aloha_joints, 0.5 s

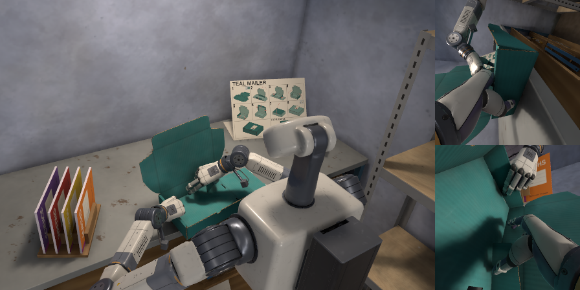R joints 43 30 -45 96 61 -61 -58, 603 -79 896, 51 -1 -86, 1 100 0, 96, tips 15 -13 123, 24 106 124, 6 106 126, -10 40 66, -22 39 60. L joints 30 45 -49 108 69 -33 -69, 542 89 870, 67 -20 -71, 10 98 -19, 3, tips 17 -32 123, 24 -50 125, 6 -50 124, -11 -44 56, -22 -42 52. Torso joints 702. Base. Camera -473 625 1923, 69 -49 -54, -53 -84 8
[0.521, 0.781, -0.856, 1.885, 1.203, -0.569, -1.212, 0.03, 0.017, -0.032, 0.123, 0.024, -0.050, 0.125, 0.006, -0.050, 0.124, -0.011, -0.044, 0.056, -0.022, -0.042, 0.052, 0.744, 0.530, -0.784, 1.672, 1.060, -1.061, -1.005, 1.00, 0.015, -0.013, 0.123, 0.024, 0.106, 0.124, 0.006, 0.106, 0.126, -0.010, 0.040, 0.066, -0.022, 0.039, 0.060, 0.702, 0.000, 0.000, 0.000]

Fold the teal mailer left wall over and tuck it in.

[0.522, 0.785, -0.854, 1.899, 1.187, -0.575, -1.192, 0.01, 0.020, -0.070, 0.104, 0.018, -0.030, 0.115, 0.004, -0.034, 0.114, -0.010, -0.043, 0.056, -0.022, -0.042, 0.051, 0.750, 0.534, -0.783, 1.681, 1.064, -1.067, -0.996, 1.00, 0.015, -0.012, 0.123, 0.023, 0.105, 0.125, 0.006, 0.106, 0.126, -0.010, 0.040, 0.066, -0.021, 0.039, 0.060, 0.700, 0.000, 0.000, -0.001]
